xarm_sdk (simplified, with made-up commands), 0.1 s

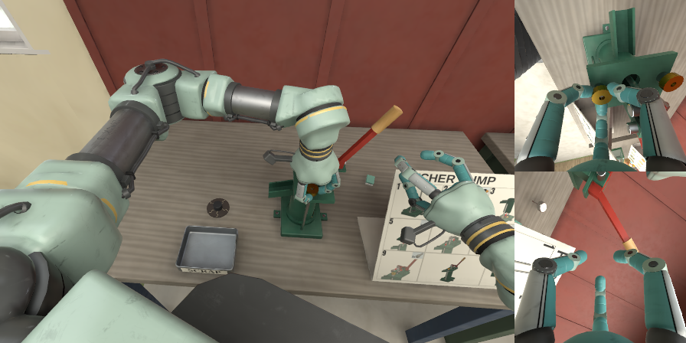R 531 -89 315, 77 63 -12, 9 8 99, 46, tips 0 -31 147, 27 15 146, -27 16 146. L 476 78 207, 17 -6 -98, 70 71 8, 22, tips 0 20 146, 13 -12 145, -18 -7 146. Base. Head 26 48. Camera 97 34 675, 60 29 -74, 44 -90 0
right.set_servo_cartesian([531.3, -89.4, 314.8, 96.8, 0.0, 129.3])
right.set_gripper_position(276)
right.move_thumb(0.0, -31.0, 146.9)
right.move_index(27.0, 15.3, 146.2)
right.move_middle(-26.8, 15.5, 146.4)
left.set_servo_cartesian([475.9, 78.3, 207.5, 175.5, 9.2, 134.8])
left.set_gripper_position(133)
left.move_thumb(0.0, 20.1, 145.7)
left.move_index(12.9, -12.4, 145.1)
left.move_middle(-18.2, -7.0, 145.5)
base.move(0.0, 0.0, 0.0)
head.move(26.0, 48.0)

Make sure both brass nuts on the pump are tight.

right.set_servo_cartesian([531.5, -89.6, 314.7, 96.8, 0.1, 129.3])
right.set_gripper_position(278)
right.move_thumb(0.0, -31.0, 147.0)
right.move_index(27.0, 15.2, 146.2)
right.move_middle(-26.9, 15.5, 146.6)
left.set_servo_cartesian([477.3, 77.5, 208.3, 175.2, 9.7, 134.7])
left.set_gripper_position(46)
left.move_thumb(0.0, 5.1, 138.7)
left.move_index(-2.1, 3.6, 134.1)
left.move_middle(2.8, -1.0, 135.5)
base.move(0.1, 0.0, 0.0)
